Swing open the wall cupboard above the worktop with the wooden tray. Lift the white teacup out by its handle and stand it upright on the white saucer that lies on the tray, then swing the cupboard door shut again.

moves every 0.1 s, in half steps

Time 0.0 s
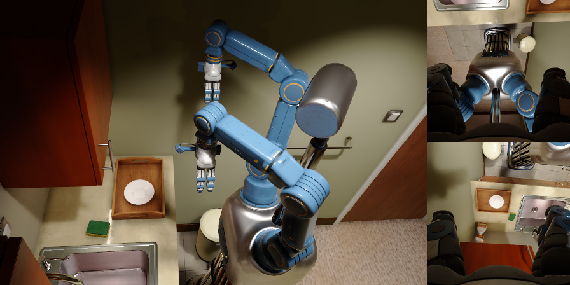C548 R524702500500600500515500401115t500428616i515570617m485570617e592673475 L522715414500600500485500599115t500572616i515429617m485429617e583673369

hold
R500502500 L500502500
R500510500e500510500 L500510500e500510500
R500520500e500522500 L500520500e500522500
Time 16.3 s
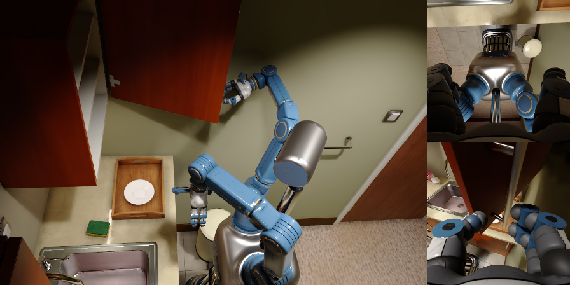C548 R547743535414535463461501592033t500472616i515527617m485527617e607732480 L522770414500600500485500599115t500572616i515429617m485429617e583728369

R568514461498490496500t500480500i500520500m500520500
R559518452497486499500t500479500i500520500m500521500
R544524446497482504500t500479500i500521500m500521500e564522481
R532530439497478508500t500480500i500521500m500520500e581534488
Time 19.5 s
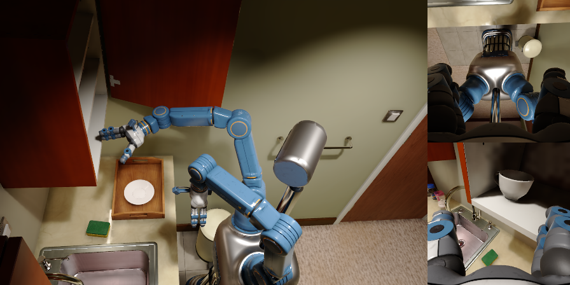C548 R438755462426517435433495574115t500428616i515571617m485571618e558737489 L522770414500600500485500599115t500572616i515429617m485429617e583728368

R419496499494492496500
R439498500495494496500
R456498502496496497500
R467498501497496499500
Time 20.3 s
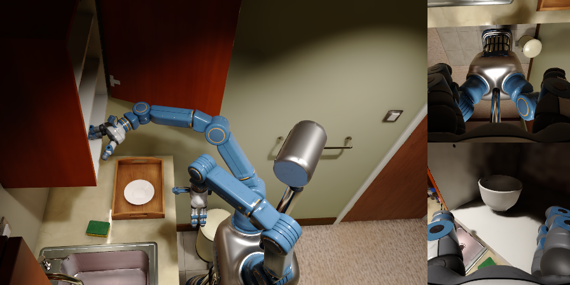C548 R424755461430517430429500571115t500428616i515571617m485571618e538747488 L522770414500600500485500599115t500572616i515429617m485429617e583728369

R491500491t500504500i500494500m500495499
R478500480500502500500t500505500
R464500465m500496499
R455498456t500504500i500495500m500497499
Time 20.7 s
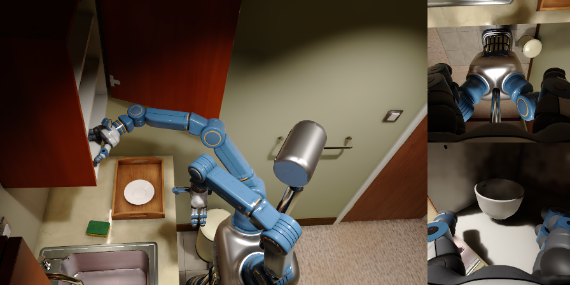C548 R419755457430517431430500571110t500433616i515565617m485565618e534750485 L522770414500600500485500599115t500572616i515429617m485429617e583728369

R453500452500502500500t500504500i500495500m500496500
R455500456t500505500i500495500m500495500
R465500466i500495500m500495500
R478498480t500504500i500495500m500495500
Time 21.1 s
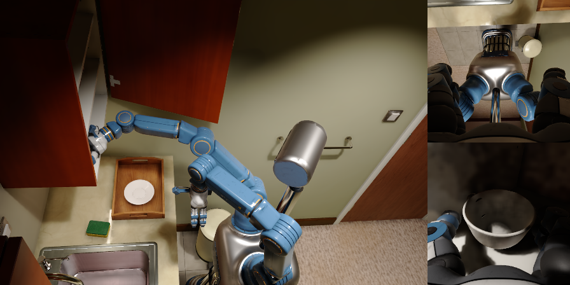C548 R409755447429518431430500572099t500438616i515559617m485560617e524757479 L522770414500600500485500599115t500572616i515429617m485429617e583728369

R491498491t500504500i500495500m500495500
Rt500504500i500495500m500495500
Rt500504500i500495500m500495500
Rt500504500i500495500m500495500
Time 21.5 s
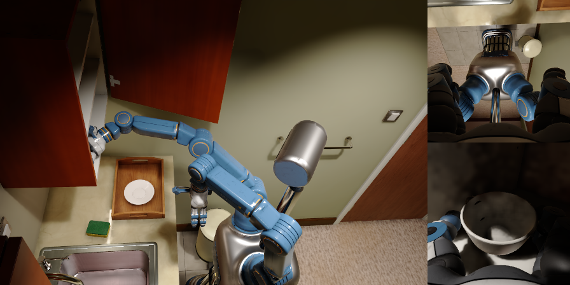C548 R408755446429517431430500572091t500442616i515555617m485556617e522758478 L522770414500600500485500599115t500572616i515429617m485429617e583728369

Rt500504500i500495500m500495500
Rt500504500i500495500m500495500
Rt500504500i500495500m500495500
R503498501t500504500i500495500m500495500
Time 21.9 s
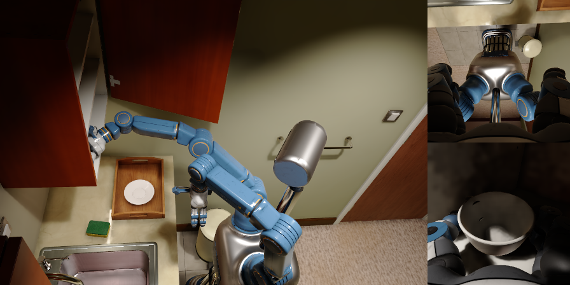C548 R408755447429517431430500572081t500446616i515549617m485550617e523758478 L522770414500600500485500599115t500572616i515429617m485429617e583728369

R505498511500498500500t500501500i500499500m500495500
R506498521t500499500m500495500
R506498530500498500500m500495500
R509498536500498500500m500495500
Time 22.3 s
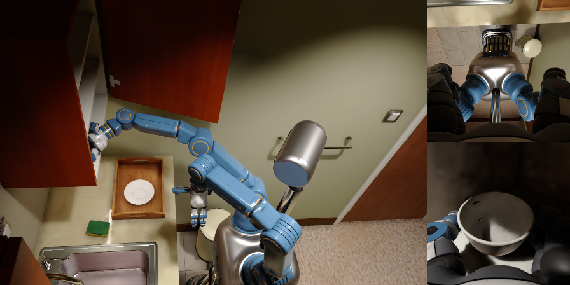C548 R409755452430518430429500571079t500445616i515549617m485545617e523759480 L522770414500600500485500599115t500572616i515429617m485429617e583728369

R511498535500496500500m500495500
R511498535t500501500i500499500m500499500
R509500536500498500500t500505500i500496500m501498500
R509500536500498500500t500508500i500495500m501497499
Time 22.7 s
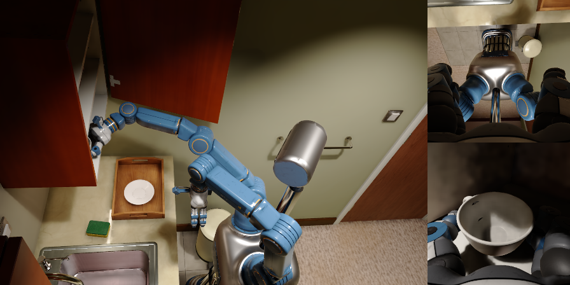C548 R411755459432518429428500569079t500445616i515549617m484544617e523760483 L522770414500600500485500599115t500572616i515429617m485429617e583728369

R507500528i500495500m501496499
R506498521500498500500t500507500i500494500m500494499
R504498512t500507500i500493500
hold
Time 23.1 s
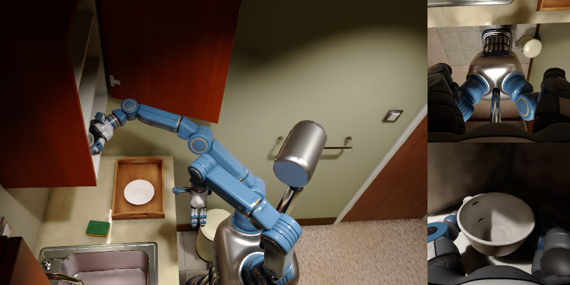C548 R412755463433517428427500568076t500447616i515548617m484544617e523761485 L522770414500600500485500599115t500572616i515429617m485429617e583728369

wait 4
R500500500
hold
hold
R499500498500498500500t500505500i500495500m500495500
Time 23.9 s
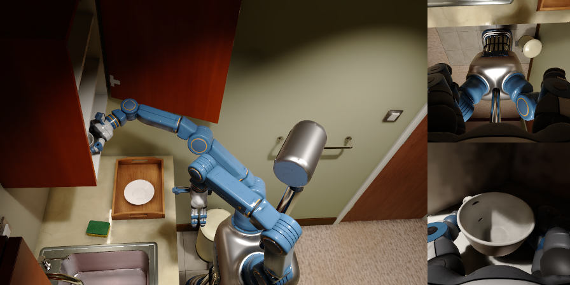C548 R412755463433517428427500568076t500447616i515548617m484544617e522762485 L522770414500600500485500599115t500572616i515429617m485429617e583728369

R499500498500496500500t500502500i500498500m500498500
R500500500500496500500t500499500i500501500m500501500
Rt500499500
Rt500498500i500502500m500502500
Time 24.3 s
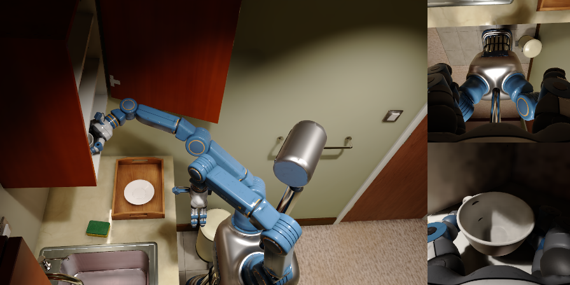C548 R412755463434517427425500567079t500446616i515549617m485545617e520764485 L522770414500600500485500599115t500572616i515429617m485429617e583728369

R503498501500502500500t500498500i500503500m500503500
R507498505500506500500t500494500i500507500m500508500
R513498512500508500500t500489500i500512500m500515500
R516498514500510500500t500486500i500516500m500520500
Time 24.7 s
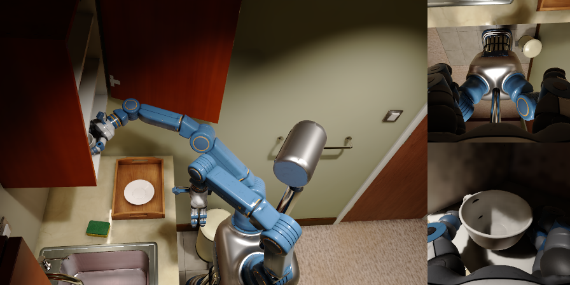C548 R413755465431517430429500570094t500439616i515557618m485554618e524759486 L522770414500600500485500599115t500572616i515429617m485429617e583728369

R518500513500514500500t500489501i500515500m500519500
R518500509500520500500
R521498505500524500500i500506500
R521498498500530500500t500498499
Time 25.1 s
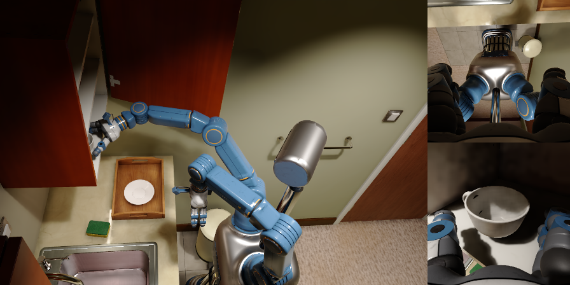C548 R417755467420517442441500581115t500430616i515570617m485570617e536749487 L522770414500600500485500599115t500572616i515429617m485429617e583728369

R521500494500534500500i500501500m500501500
R519500488500536500500
R514500488500536500500
R508500489502528499500
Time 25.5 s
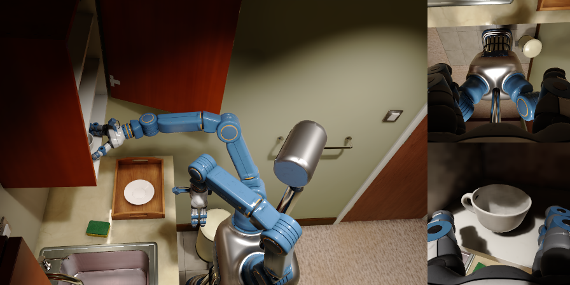C548 R421755464408517465464500593115t500428615i515570618m485571617e548740486 L522770414500600500485500599115t500572616i515429617m485429617e583728369

R504500491502520499500
R503502492499516498500
R501502493499516498500e502506517
R502502490500516500500e496516536
